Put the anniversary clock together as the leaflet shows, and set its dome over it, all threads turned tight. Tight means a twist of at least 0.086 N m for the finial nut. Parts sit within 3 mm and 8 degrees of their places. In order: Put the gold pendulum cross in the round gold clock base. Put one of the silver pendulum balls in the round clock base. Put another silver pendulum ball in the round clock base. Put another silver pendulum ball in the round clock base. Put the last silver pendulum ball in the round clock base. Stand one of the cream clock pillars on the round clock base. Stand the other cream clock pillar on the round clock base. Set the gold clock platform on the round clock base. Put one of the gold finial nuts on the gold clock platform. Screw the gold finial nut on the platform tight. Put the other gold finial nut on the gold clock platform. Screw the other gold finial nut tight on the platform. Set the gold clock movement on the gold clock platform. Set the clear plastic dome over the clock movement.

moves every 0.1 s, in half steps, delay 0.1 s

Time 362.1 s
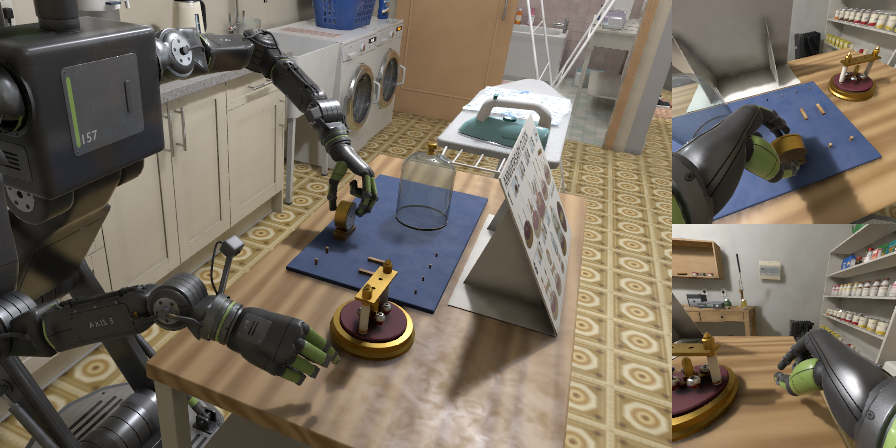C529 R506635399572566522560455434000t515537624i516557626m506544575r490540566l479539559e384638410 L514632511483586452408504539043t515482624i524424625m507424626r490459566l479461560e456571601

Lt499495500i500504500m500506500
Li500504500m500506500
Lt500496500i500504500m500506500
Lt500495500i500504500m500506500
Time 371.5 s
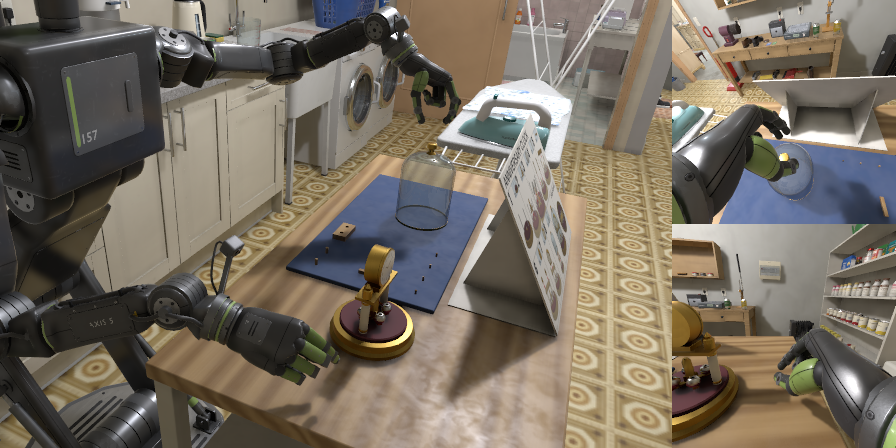C529 R506635399572566522560455434000t515537624i516557626m506544575r490540566l479539559e384638409 L559588532508591458401503489040t515481625i524425625m506425625r490460566l478461560e472575588

L501536509
hold
hold
hold
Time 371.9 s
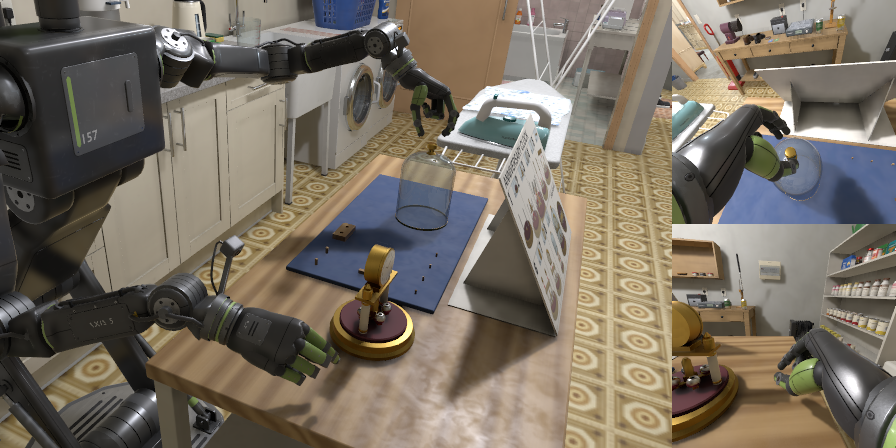C529 R506635398572566522560455434000t515537624i516557626m506544575r490540566l479539559e384638409 L560594535508591458401504489040t515481625i524425625m506425625r490460566l478461560e469576591

hold
L497498499
L499500498
L499514498500498500500
L501528497
L499534498
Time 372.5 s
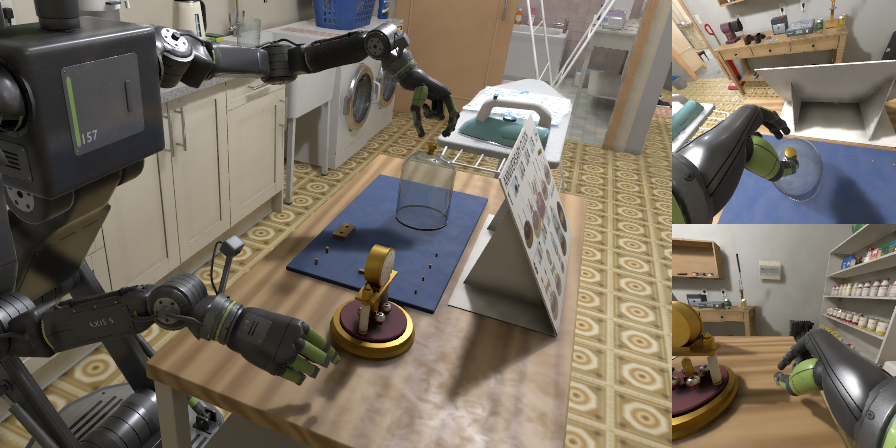C529 R506635398572566522560455434000t515537624i516557626m506544575r490540566l479539559e384638409 L560596535508591459401504488040t515481625i524425625m506425625r490460566l478461560e469576591

L497530499
L497516499
hold
hold
